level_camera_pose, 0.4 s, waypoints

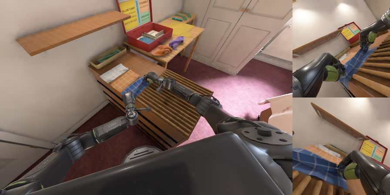R -14 583 574, -61 73 31, -53 -66 53, 0, tips 16 45 123, 21 54 126, 5 51 125, -12 47 121, -27 49 109. L -112 584 422, -12 75 65, 24 66 -71, 0, tips 15 -45 124, 23 -53 126, 4 -49 126, -13 -47 122, -27 -49 109. Base. Head -15 55. Camera 1304, 0 82 57, 100 0 0
R497646394439573531447434553000t500500500i500500500m500500500r500500500l500500500 L472646355488575565524566429000t500500500i500500500m500500500r500500500l500500500 B500500500 E500500

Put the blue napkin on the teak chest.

R495646395438568539452428549000t501512495i500491496m500497498r500502501l499503500 L471647356484569570524572435000t501487494i497510496m500503497r500498500l500498500 E500499
